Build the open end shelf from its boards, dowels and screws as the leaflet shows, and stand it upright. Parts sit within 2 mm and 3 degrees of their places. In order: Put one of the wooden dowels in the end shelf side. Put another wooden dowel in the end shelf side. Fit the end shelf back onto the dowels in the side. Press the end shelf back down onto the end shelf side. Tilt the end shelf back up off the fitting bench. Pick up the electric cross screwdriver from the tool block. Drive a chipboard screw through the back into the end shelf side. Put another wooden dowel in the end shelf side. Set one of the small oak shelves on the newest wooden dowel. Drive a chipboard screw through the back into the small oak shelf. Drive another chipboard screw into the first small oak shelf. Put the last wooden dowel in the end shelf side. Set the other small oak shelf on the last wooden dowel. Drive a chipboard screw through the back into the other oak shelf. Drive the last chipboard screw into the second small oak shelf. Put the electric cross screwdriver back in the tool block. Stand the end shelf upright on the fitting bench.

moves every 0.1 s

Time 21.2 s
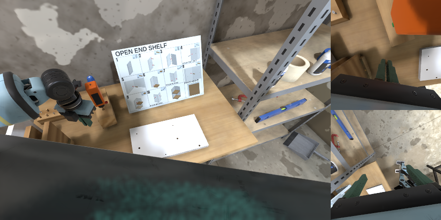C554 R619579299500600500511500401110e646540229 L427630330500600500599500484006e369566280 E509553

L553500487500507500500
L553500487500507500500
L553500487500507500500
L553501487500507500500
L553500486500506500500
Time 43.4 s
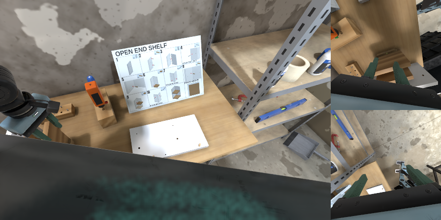C554 R619579299500600500511500401110e646540229 L409610310500600500471500404042e356542255 E509553

L469490502500519500500
L469490503499519500500e498494482
L468489503499519500500e499496484
L469489502500519500500
L469489502500519500500
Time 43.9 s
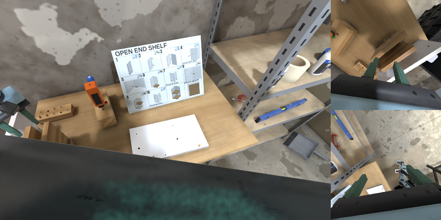C554 R619579298500600500511500401110e646540228 L393604311501600500442500418042e355537244 E509553

L469490502500519501500
L469490502500519501500
L469490503500520500500
L469489503499520500500
L469489502499519500500
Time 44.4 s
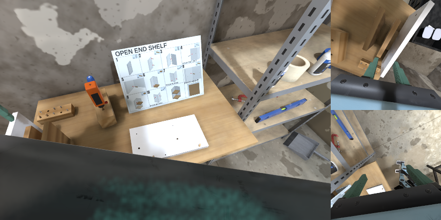C554 R619579299500600500511500401110e646540228 L375598313500600500415500447042e355535239 E509553

L469490502500519500500
L471490502500518500500e500501497
L482494502500511500500e500502499
L494498501e500501501
Le500501500
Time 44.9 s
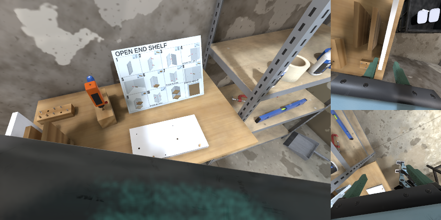C554 R619579298500600500511500401110e646540228 L363594313501600500405500469042e355535237 E509553

hold
hold
L506519489
L512538477500501500500
L514545472
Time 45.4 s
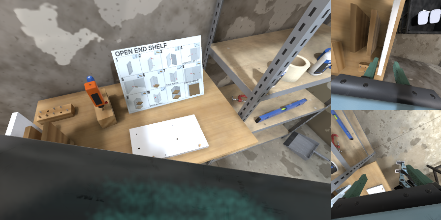C554 R619578298500600500511500401110e646540228 L366602309500600500405500469042e355534234 E509553

L513544475
L508544484e500502499
L503545493e498507507
L501545499
L500543500
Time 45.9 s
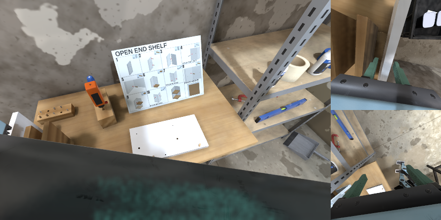C554 R619578299500600500511500401110e646540228 L370626302501600500405500469042e355535236 E509553

L500534500
L500522500501500500500
L500511500
L500504499
L500500500
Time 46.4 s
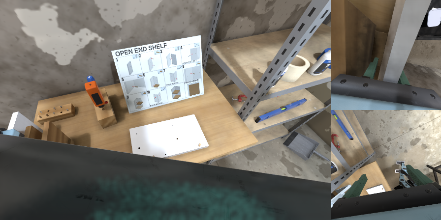C554 R619579299500600500511500401110e646540229 L370637302501600500405501469042e355537241 E509553

L500499500500500500460
L500499500500500500460
L500500500500500500460
hold
hold
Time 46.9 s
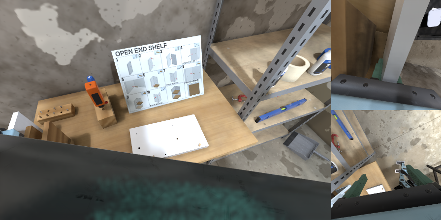C554 R619579299500600500511500401110e646540228 L370637301501600500405501469018e355537241 E509553

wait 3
L500492500
L500482500
L500470501
L501460500500501500500
L500452500500504500500e502493480
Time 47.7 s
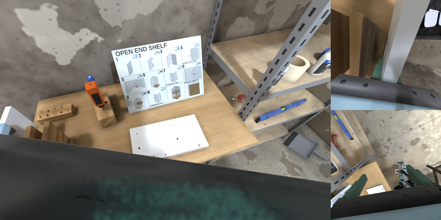C554 R619579299500600500511500401110e646540228 L370626301501600500405501470018e355534235 E509553

L500448500500508500500e502495479
L500446500500511500500
L501446500500512500500
L504448501500512500500
L508451502500512500500
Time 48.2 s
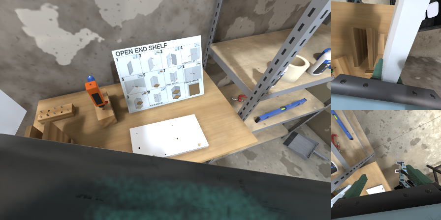C554 R619579299500600500511500401110e646540229 L370598302500600500401500489018e357531227 E509553

L516460503500513500500
L526470504500513500500e498507509
L537482506500513500500
L546490508499513500500
L551495509499513500500
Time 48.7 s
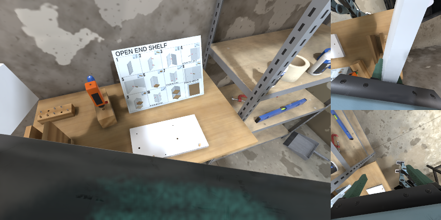C554 R619579299500600500511500401110e646540229 L386584304500600500401500514018e356533234 E509553

L554498509500513500500
L555499509500513499500
L554499509500513499500
L554499509500512500500
L555499509500512500500
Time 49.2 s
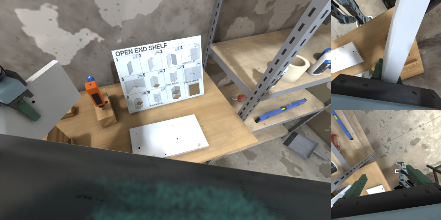C554 R619579299500600500511500401110e646540229 L415584308500600500407500537018e357541259 E509553

L555498509500513500500
L555498508500513500500e528516561
L555499508500513499500e533513558
L555499508500513499500e538510555
L555499508500513500500e542502551
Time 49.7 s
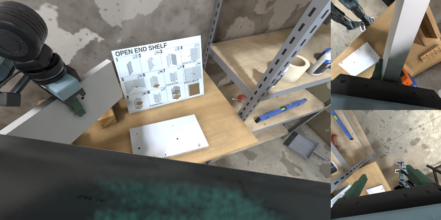C554 R619579299500600500511500401110e646540228 L445584312500600500419500558018e374550291 E509553

L554498508500513500500e543492545
L553502506500513500500e543490539
L551508503500513500500e543498533
L548513499500513500500e543506527
L545520494499513499500e541512522
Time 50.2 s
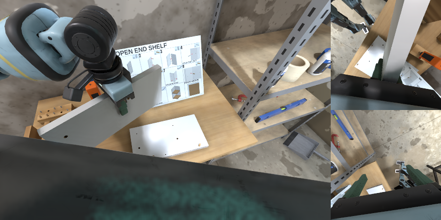C554 R619579299500600500511500401110e646540229 L473588315499600500435499576018e398549312 E509553

L543528490499513499500e539516518
L541531488500513500500
L540532486500513500500
L540534485500513500500
L540534485500513500500
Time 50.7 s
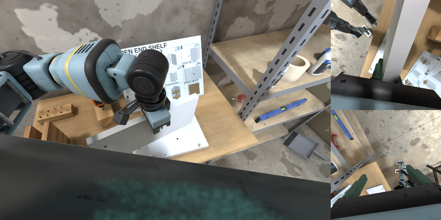C554 R619579299500600500511500401110e646540228 L493603309499600500454500589018e420559319 E509553

L540534486499513500500
L539534486499512499500
L536532487500512499500
L523519491500508500500
hold
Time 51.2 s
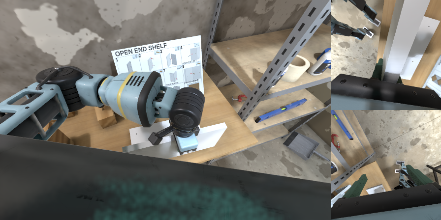C554 R619579299500600500511500401110e646540228 L514621301499600500476500597018e439568319 E509553

L500499500
hold
L499500501
L497505508
L495510515
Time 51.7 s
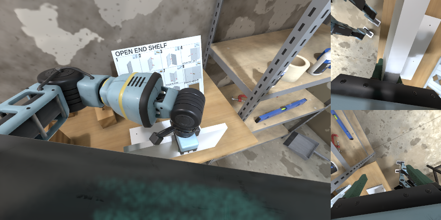C554 R619579299500600500511500401110e646540228 L513623303500600500476500597018e438568319 E509553

L494512516
L496511513
L498508507
L499505502
L500502499
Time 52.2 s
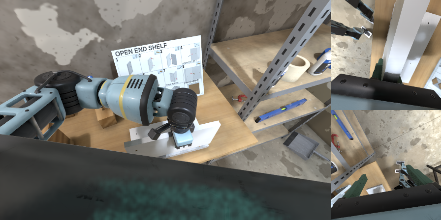C554 R619579299500600500511500401110e646540228 L512629308500600500476500597018e436570318 E509553

L500500499499500500500
hold
hold
L500499501
L500500501
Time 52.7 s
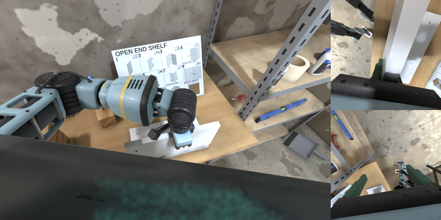C554 R619579299500600500511500401110e646540228 L512629308500600499476501597018e436571318 E509553

L500502501
L500504500
L500504500
L500504500
L499503500500500501500
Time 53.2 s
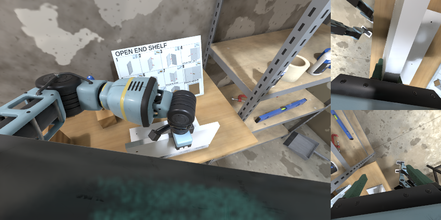C554 R619579299500600500511500401110e646540228 L512631309500600499476501597018e436572317 E509553

hold
hold
hold
L499503500
L499506499
L499509499
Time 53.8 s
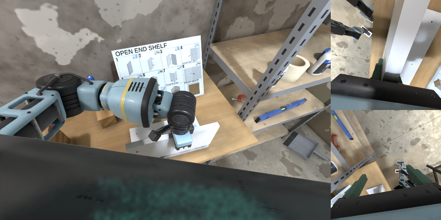C554 R619579299500600500511500401110e646540229 L512632309500600500476500597018e436572318 E509553

L499511500
L499513500
L499514499
L499515499
L499515499
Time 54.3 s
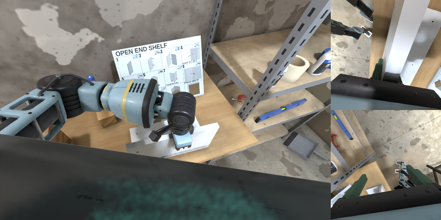C554 R619579299500600500511500401110e646540229 L512633309500600499476501597018e436572318 E509553

L499515499
L499516499
hold
L499516499
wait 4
R480508504500500500460 L499510499
R459516506500500500460 L499503499
R450519506500500500463 L499496499
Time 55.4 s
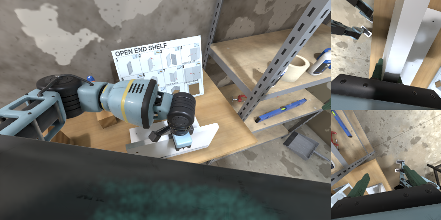C554 R610582300500600500511500401087e645540233 L512633309500600499476501597018e436572317 E509553

R450518505 L499490497500501500500
R450518504 L497488489500506500500
R450519504e489501535 L495491481501511501500
R450521505500501500500e486502538 L495498482501511501500
R450520505e483505540 L498500490501506501500
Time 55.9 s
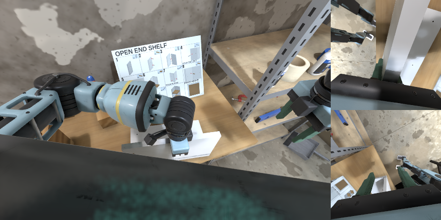C554 R583592303501600500510500401064e640542251 L510631302500600498488502599018e434572317 E509553

R450521505e479508541 L499503497502502501500
R450520505500500501500e476509541 L500505499
R450520505e473510540
R454519504e472511537
R471512503e482507522
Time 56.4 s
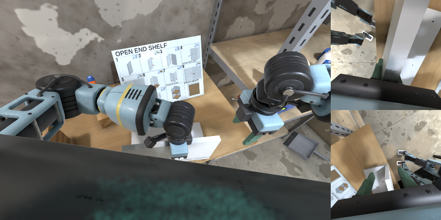C554 R557603306500600500510500400064e627546273 L510633301500600499490501600018e435573317 E509553

R490505500
hold
L500499499
hold
hold
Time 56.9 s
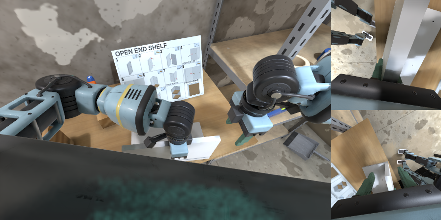C554 R554604306500600500510500400064e625547275 L510633301500600499490501600018e435573317 E509553

L500496500
hold
R500500500
hold
L500501500501500500530
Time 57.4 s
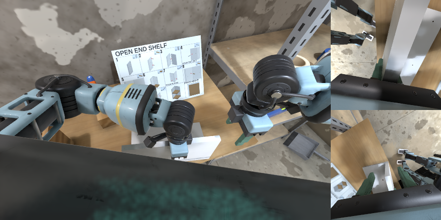C554 R554604306500600500510500400064e625547275 L510633301500600499490501600018e435573317 E509553

hold
hold
hold
hold
L497499500
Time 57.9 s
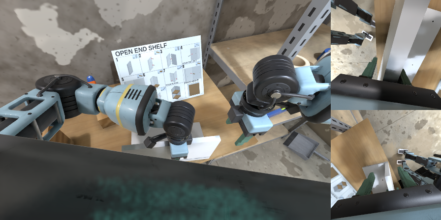C554 R554604306500600500510500400064e625547275 L510633301500600500490500600048e435573317 E509553

L493497499
L481497497
R499500500 L466499496
R484504498 L457501496
R463510496 L455501495
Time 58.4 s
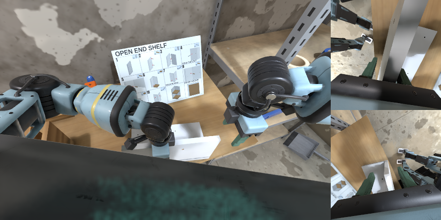C554 R552604305500600500510500400064e623548277 L497632300500600500490500600048e422571316 E509553

R460518497 L456501495
R472526498 L457500496500500501500
R487534498 L470500497
R496538499 L488500498
R500540500
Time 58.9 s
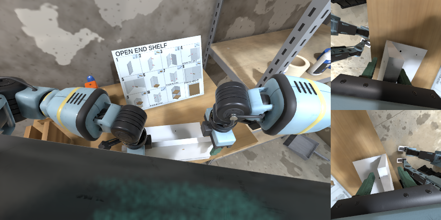C554 R539622304500600499510499400064e613557285 L480632298500600500490500600048e404569311 E509553

R501540500
R500528499e498512498 L500500501
R500511500501500500500
hold
hold
hold
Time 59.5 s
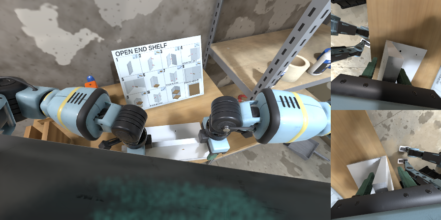C554 R539631304500600500510500400064e612563284 L480632298500600500490500600048e404569311 E509553

R500503500 L500502500
R500505500 L500505500
R500507499 L500507500
R500507500 L500507500
R500507500 L500508499
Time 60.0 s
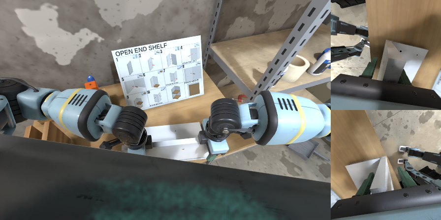C554 R539633305500600500510500400064e612564284 L480634299500600500490500600048e404569311 E509553

R500510500 L499511499
R501513500 L499514500
R501514500 L499514500500500501500
R501514500 L499514500
R501515500 L499514500
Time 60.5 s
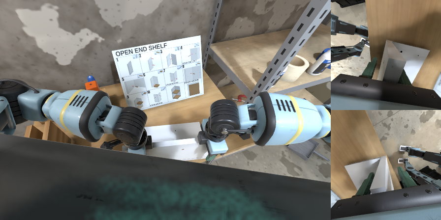C554 R539635305499600501510501400064e612565284 L480635299501600500490500600048e404570311 E509553

R501516500 L499514500
R501516500 L499515500
R501516500 L499515500
R501516500 L499516500
R501517500
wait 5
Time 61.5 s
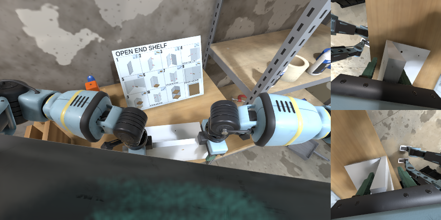C554 R539635305499600501510501400064e612565284 L480635299501600499490501600048e404570311 E509553

hold
R501506500 L499505500
R501495500499500500483 L499492500
R503487501499500505500 L499473501
R505480500499501511500 L500456500
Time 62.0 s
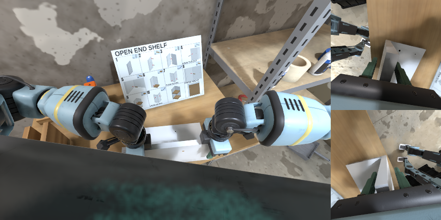C554 R540631304494600500510500400047e614564281 L480627298500600500490500600048e404568310 E509553

R506483498498500516500 L499452499501499500500
R506486499498500518500 L498455502500497500524
R506486500497500518500 L494463508499494501500
R506486500497500518500 L489473512499490501500
R507486500498500519500 L485483516499485500500
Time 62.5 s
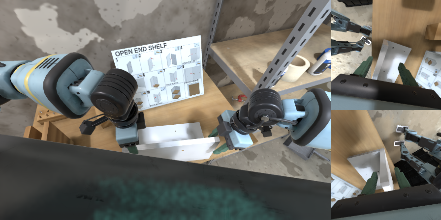C554 R543622304462592497509500400047e628562268 L476607302500600500478500598072e401556313 E509553

R507486500498500519500 L484489519499482500500
R508487500497500518500 L483491520499482500500
R508488500497500518500 L482491521500482500500
R509489501498500519500 L482492521500482500500
R509490501498500518500 L482491521500481500500
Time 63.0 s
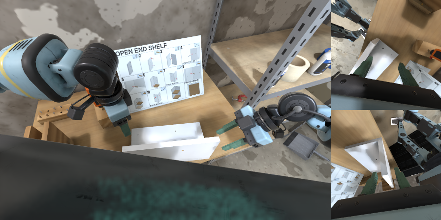C554 R548614305433574494509500400047e636562254 L467601313500600500447500585072e391552307 E509553

R506494500498500511500 L482491521500481501500
L482491521500482501500
R499501500 L482491521500482500500
L482491521500482500500
L483491520500482500500
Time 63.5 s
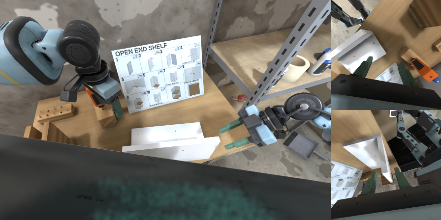C554 R549613305429570493509500400047e638563251 L458595325500600500421500561072e385549303 E509553

L483491520500482500500
L483491520500481500500e493492494
L482492521500481500500
L482493521500482500500
L482495521500482500500
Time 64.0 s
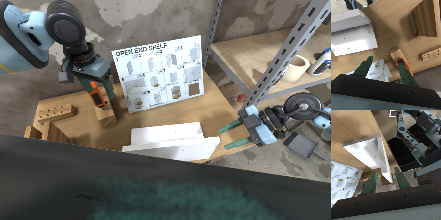C554 R549613305429570493509500400047e637563251 L448591336500600500405500530072e381546300 E509553

L482496522500482500500
L482498522500482501500
L481500522500482501500
L481500522500482500500
L481501522500481500500
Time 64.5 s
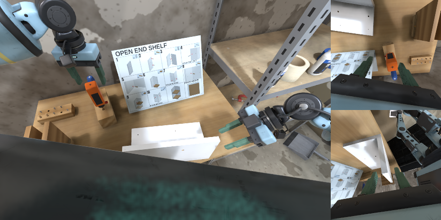C554 R549613305429570493509500400047e637563251 L438590349500600499400500496072e380545299 E509553

L482501522500481500500
L482501522500482500500
L482501522501482500500
L481501522501482501500
L482500520500483501500
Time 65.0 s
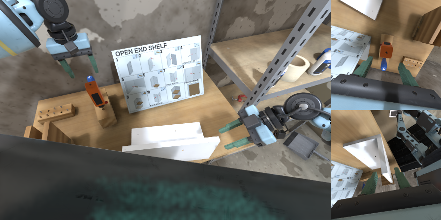C554 R549613305429570493509500400047e637563251 L429590359500600500406500466072e381546300 E509553

L489500513500489500500
hold
hold
hold
hold
hold
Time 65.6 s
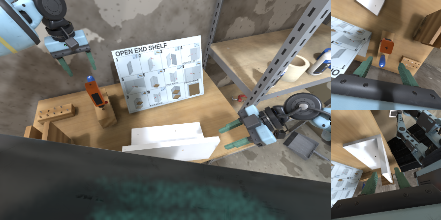C554 R549613305429570493509500400047e637563251 L426590363500600500410500457072e382545301 E509553

R494506499499500508500
R489511499499500515500
R487513499498500518500
R487512499498500518500
R487512499498500518500e492522499
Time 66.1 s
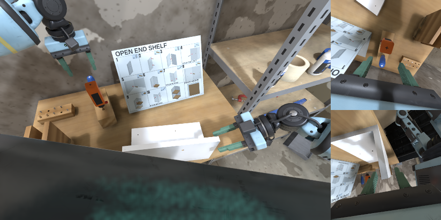C554 R544618305414550491510500400047e635572249 L426590363500600500410500457072e382546301 E509553

R488512499498500518500 Le499496500
R488512500498500518500
R489512499498500518500
R489511499498500518500
R489512499498500517500
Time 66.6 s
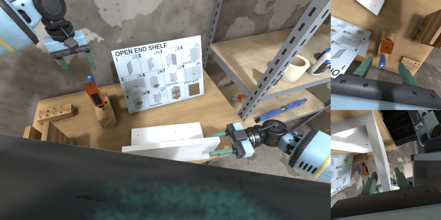C554 R538624304402519490510499401047e628586248 L426590362500600500410500457072e382544300 E509553

R488515499499500515500
R488519499499501512500
R488526499499500507500
R488529499500500503500
R487523498500500501500
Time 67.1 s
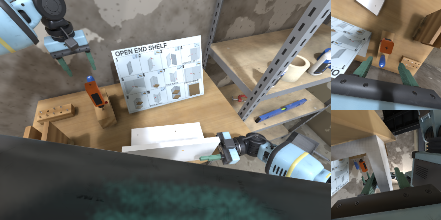C554 R531636304401500490510500401047e617599249 L426590362500600500410500457072e382544300 E509553

R488514498
R489507499
R490503499
R494500499
hold
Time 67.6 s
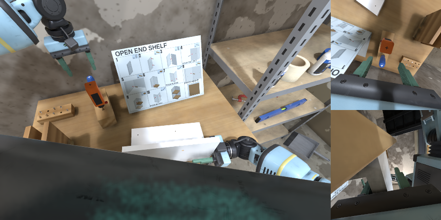C554 R526639303401500490510500401047e613602250 L426590362500600500410500457072e382544300 E509553

hold
R500500500500500500460
R500500500500500500460
R500500500500500500461
hold
